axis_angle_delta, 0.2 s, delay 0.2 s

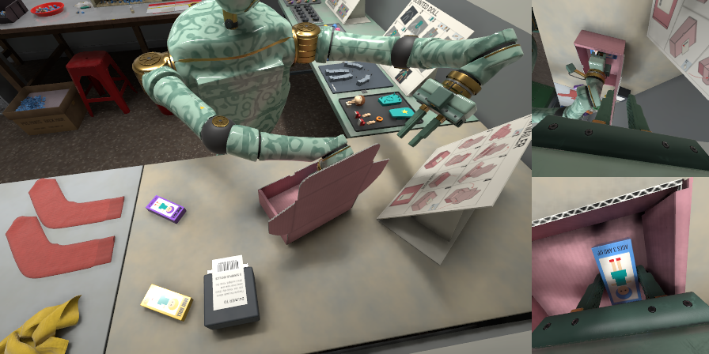R 507 135 17, 0 1 -100, -14 99 1, 57. L 569 287 271, 9 -64 -77, 99 13 1, 24. Base. Camera 848 -168 681, -58 19 -79, 36 93 -3

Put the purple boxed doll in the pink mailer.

right position: 0.2 -0.2 5.8; rotation: 0.81 0.57 0.10 0.2
left position: 0.0 0.0 0.0
base: 0.0 0.0 0.0
